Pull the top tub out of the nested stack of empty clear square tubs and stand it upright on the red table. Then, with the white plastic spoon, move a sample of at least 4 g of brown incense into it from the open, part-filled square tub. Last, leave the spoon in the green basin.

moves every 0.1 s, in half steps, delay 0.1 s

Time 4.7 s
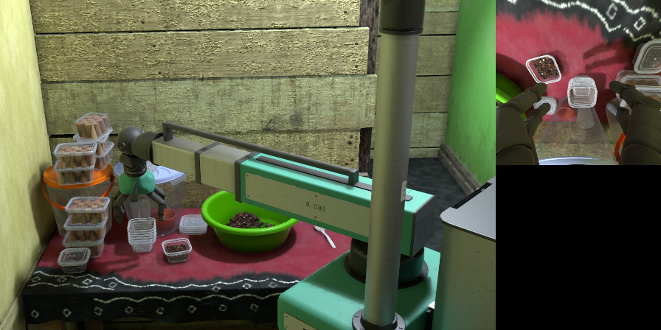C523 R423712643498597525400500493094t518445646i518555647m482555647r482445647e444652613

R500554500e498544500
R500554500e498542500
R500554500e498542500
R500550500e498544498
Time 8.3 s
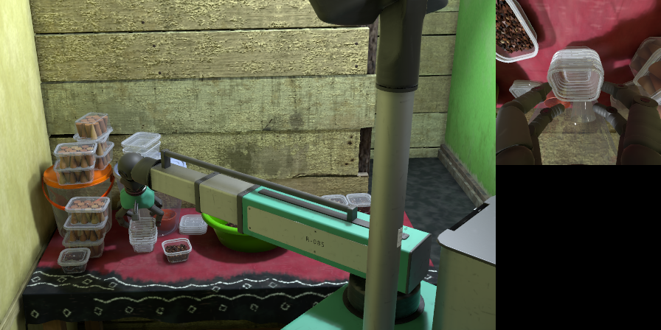C523 R419722663496587549400500492072t518453647i518541644m482534643r482466643e441668617

R500476488522500502500
R500470486526500502500t500503500i500495500m500500499r500500499
R500466484528500502500t500504500i500493500m500498500r500502500
R504464482528500502500m500497500r500503500
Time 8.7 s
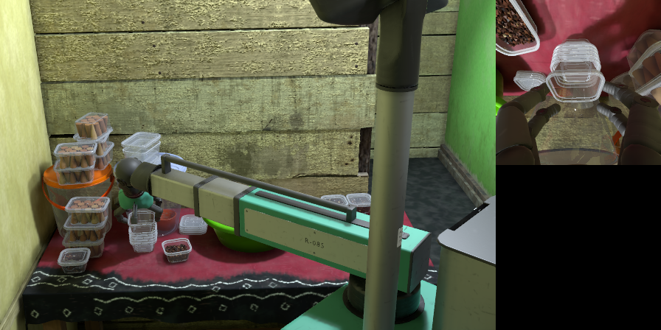C523 R419714660495575566400500492072t518453647i518541645m482536643r482464643e442668607

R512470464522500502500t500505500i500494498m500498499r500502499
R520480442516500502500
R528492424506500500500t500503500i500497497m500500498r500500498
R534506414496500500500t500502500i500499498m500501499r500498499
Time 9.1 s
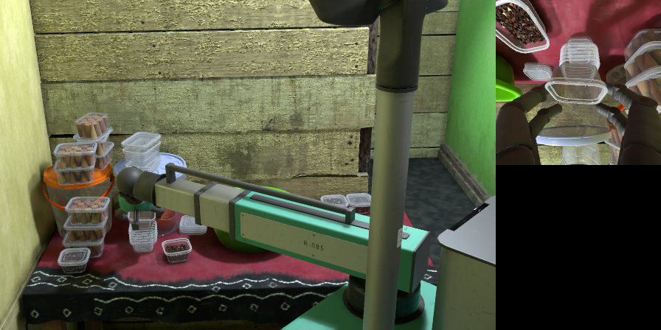C523 R423711649495569572400500492068t518455647i518538643m482535642r482466642e448668591

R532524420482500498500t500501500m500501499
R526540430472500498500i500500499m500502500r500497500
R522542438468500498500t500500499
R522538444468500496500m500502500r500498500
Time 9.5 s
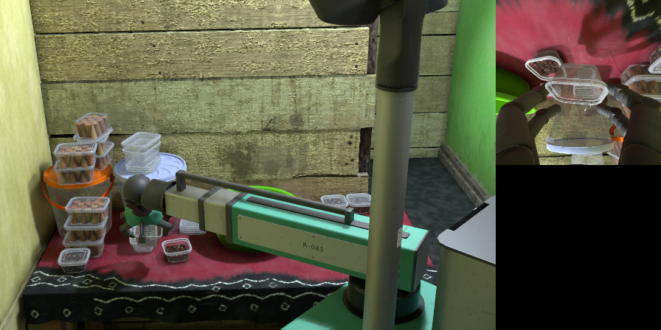C523 R430719631496582557400500492069t518454646i518539642m482537641r482463641e454668583

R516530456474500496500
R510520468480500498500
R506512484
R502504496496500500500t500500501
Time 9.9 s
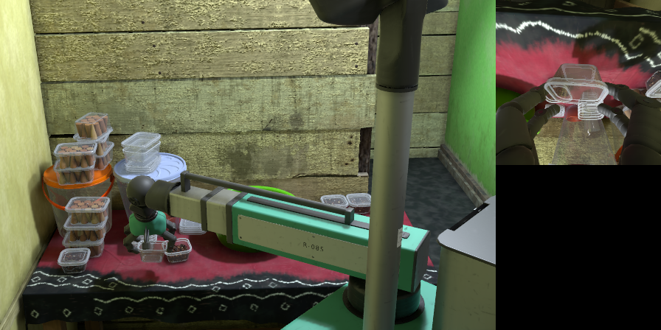C523 R432722625497588547400501492069t518454646i518539641m482538641r482462641e455668583

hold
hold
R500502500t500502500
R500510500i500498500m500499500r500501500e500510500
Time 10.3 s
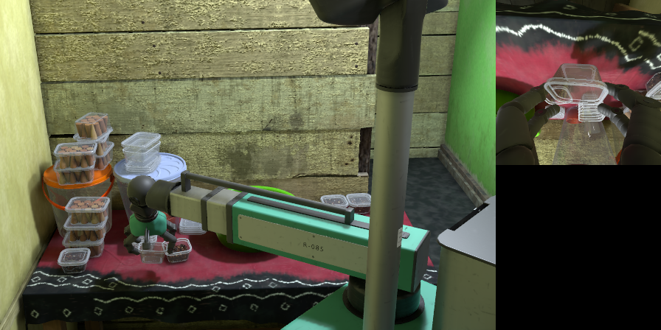C523 R432723625497588547400501492070t518453647i518539641m482538641r482462641e455668583

R500526500t500503500m500498499r500501499e500526500
R500542500t500502500m500499499e500538502
R500548500t500501500i500499500e500544504
R500546500m500501500r500499500e500544502
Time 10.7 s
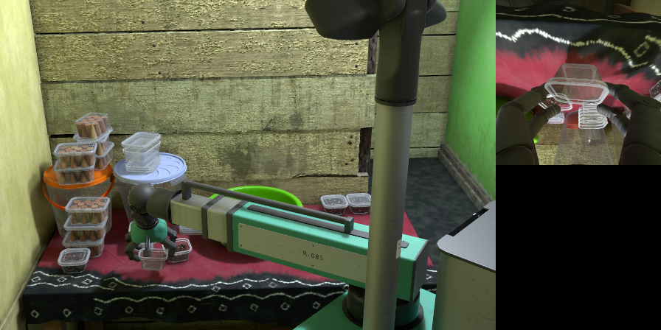C523 R432730625497588547400501492069t518454647i518539642m482537640r482463640e455676583

R500536500e500538500
R500520500i500499500e500520500
Rm500501500
hold
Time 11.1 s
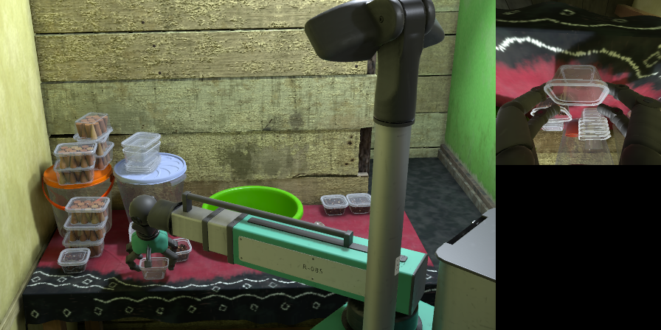C523 R432735625497588547400501492069t518454647i518539642m482538640r482463640e455681583

Ri500498500
Rm500499500
hold
Ri500499500m500499500
Rt500499500i500501500m500501500
Rt500498500i500502503m500503503r500498503
Rt500497500i500504505m500504505r500496505
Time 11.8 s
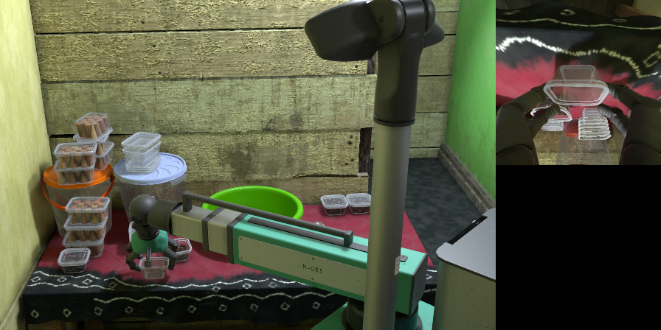C523 R432735625497588547400501492070t518454647i518540642m482538641r482462641e455681583

Rt500494500i500507505m500507506r500493506
Rt500494500i500510503m500511504r500489504
Rt500497500i500508501r500490502
hold
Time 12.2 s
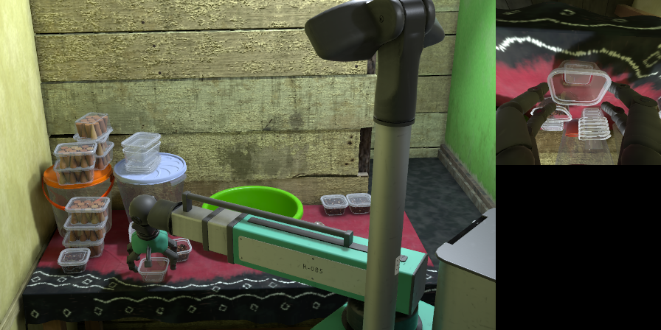C523 R432735625497588547400501492086t518448647i518550647m482549647r482451647e455681583

Rm500503500
hold
R500494496506500502500
R500486492514500502500
R502476476522500502500
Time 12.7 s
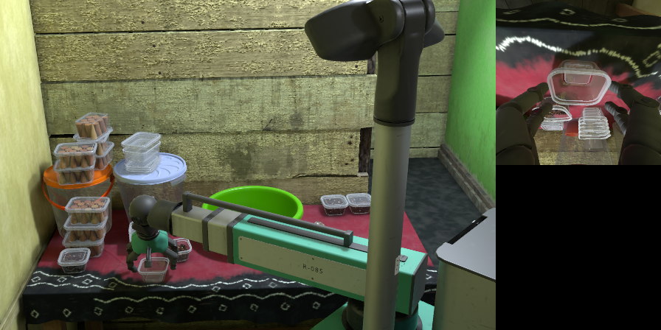C523 R432734624496586551400500492087t518448647i518551647m482551647r482448647e456681580

R504466460528500504500
R506468446526498504500
R504476440518500502500
R504486456510500500500
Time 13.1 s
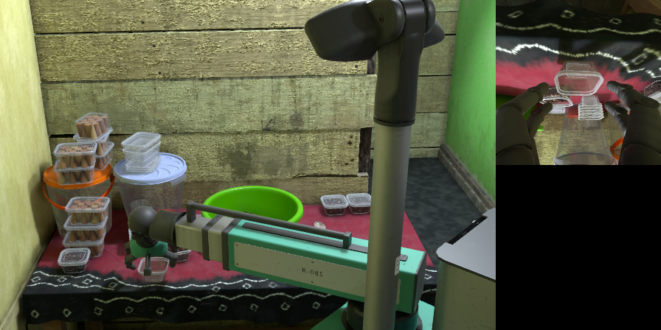C523 R433727614494575566400499492087t518448647i518551647m482551647r482448647e459681563

hold
R500500500
hold
R500500500t500503500i500499500m500499500r500501500
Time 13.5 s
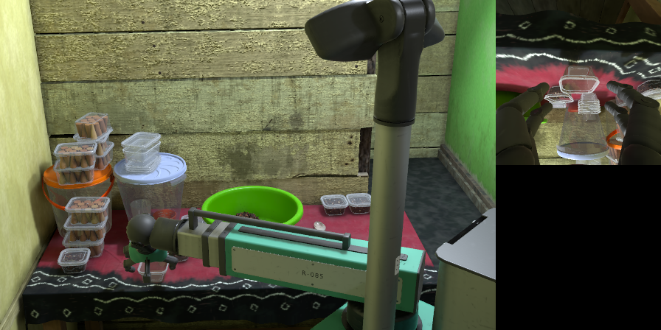C523 R433727611494574567400500492087t518448647i518551647m482551647r482448647e460681561

R518502502t500511496i500491498m500491498r500509498
R542502502498500500500t500513493i500489495m500489495r500511495
R570506504496500494500i500488492m500488492r500512492
R590510506494502484500t500506493i500487486m500487486r500514486
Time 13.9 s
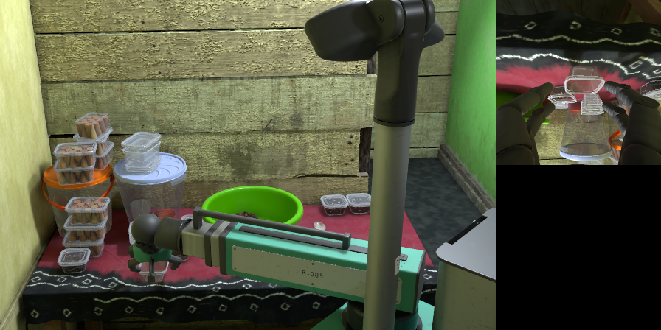C523 R439727612495575566400500492066t518460642i518542644m482542644r482458644e467681562

R596514508490504476500t500511490i500489488m500488488r500512488
R592514508486506470500i500490492m500490492r500510492
R586514508484508468500i500490497m500490497r500509497
R582512506482510468500t500502498i500494499m500494499r500506499
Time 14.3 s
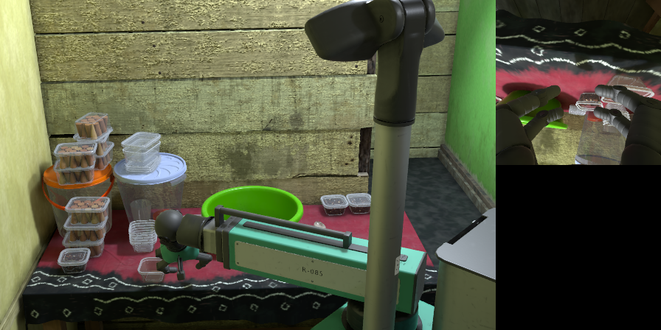C523 R463730613514580558402521494039t518472631i518527631m482527631r482473631e476681566

R582510508478510470500t500502499i500494499m500495499r500505499
R582510508476508474500t500505500i500496500m500496500r500505500
R582512508474508476500t500504500i500499500m500499500r500501500
R582510508470508478500t500508497i500491496m500491496r500509496
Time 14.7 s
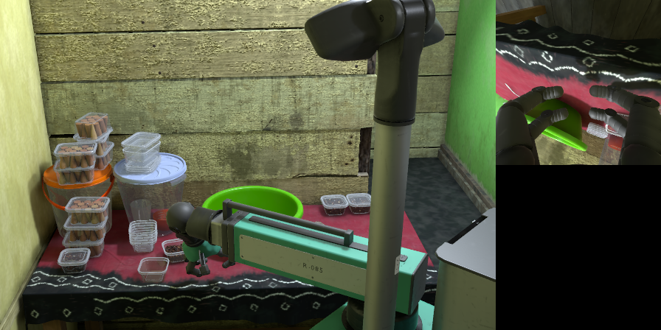C523 R482733614534585541408539495030t518476631i518522631m482522631r482479631e481681575

R584510510468506482500t500503500i500498500m500498500r500501500
R586508510466506488500t500505498i500491497m500491497r500509497
R586510510466506492500t500498501i500503502m500502502r500498502
R588508514464506496500t500500501
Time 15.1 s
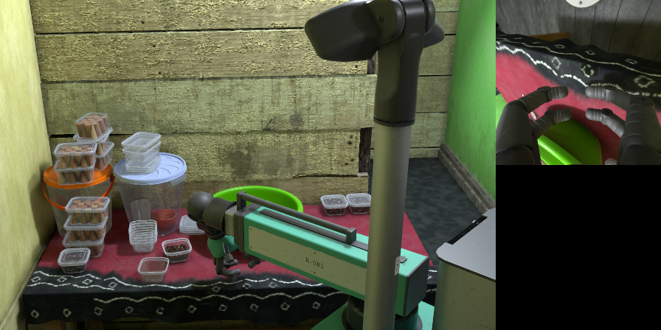C523 R498735615543588520412546488020t518480629i518516629m482516629r482484629e492681588

R594510518464504502500
R598508526466504508500i500502501
R600508532474502510500
R598508542482500512500m500501500r500499500
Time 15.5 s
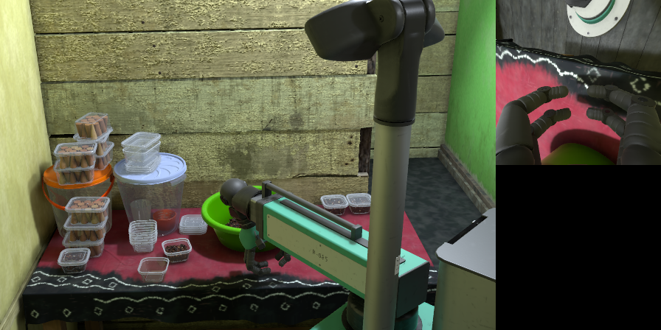C523 R519737619540592495410538480024t518480631i518520631m482519630r482481630e512681603

R594508550492498514500
R590510558502498514500
R584512564508496516500
R578512572514494518500
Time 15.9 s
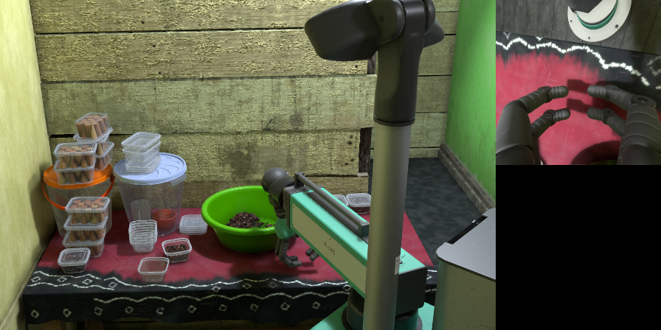C523 R542740632527596492406524477024t518480631i518520631m482520630r482480630e533681614

R568512576518494522500
R560510578520496528500
R550508584514496528500
R538504588506498526500
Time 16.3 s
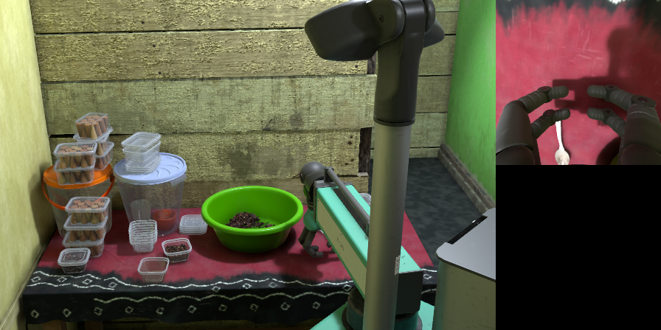C523 R555742650507600504403508475024t518480631i518520631m482520630r482480630e553681623

R524502580498498518500
R512500562492498506500
R502500538492500498500
hold
